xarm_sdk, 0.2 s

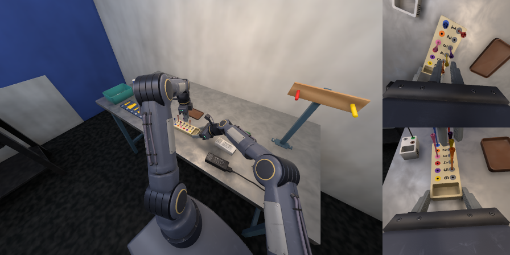R 445 408 882, -15 75 -64, 98 20 0, 70. L 444 500 949, 5 -8 -100, 85 52 0, 19. Camera 31 59 1502, 49 48 -73, 70 -72 0
right.set_servo_cartesian([445.1, 408.5, 881.9, 179.7, -50.3, 102.0])
right.set_gripper_position(538)
left.set_servo_cartesian([443.5, 499.8, 949.4, 179.8, 5.2, 121.4])
left.set_gripper_position(147)

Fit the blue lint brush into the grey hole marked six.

right.set_servo_cartesian([445.0, 408.5, 881.9, 179.7, -50.3, 101.9])
right.set_gripper_position(490)
left.set_servo_cartesian([429.7, 517.5, 967.3, 180.1, 6.8, 121.5])
left.set_gripper_position(170)
